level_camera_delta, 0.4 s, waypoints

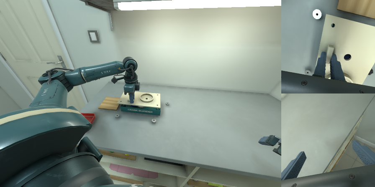R 421 290 114, 57 70 43, 59 1 -81, 110. L -49 340 439, 1 100 0, 16 0 99, 11. Base. Head 39 34. Camera 444, 0 56 83, 100 0 0

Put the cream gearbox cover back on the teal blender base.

R500500500 L510507519501500499489 B500500500 E499500
